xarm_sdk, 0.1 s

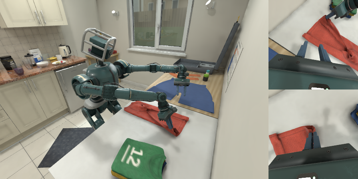R 656 -39 867, 44 -7 -89, -15 -99 0, 4. L 630 228 962, 27 -64 -72, -92 -38 0, 39. Base. Camera 797 -615 1460, -51 70 -49, 82 57 -3
right.set_servo_cartesian([655.5, -39.4, 867.0, -179.9, -26.6, -8.7])
right.set_gripper_position(31)
left.set_servo_cartesian([629.7, 227.9, 961.7, 180.0, -44.2, -67.4])
left.set_gripper_position(299)
base.move(0.0, 0.0, 0.0)

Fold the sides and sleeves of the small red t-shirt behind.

right.set_servo_cartesian([661.4, -22.9, 872.7, -180.0, -28.9, -7.1])
right.set_gripper_position(48)
left.set_servo_cartesian([629.7, 227.8, 961.6, 180.0, -44.3, -67.4])
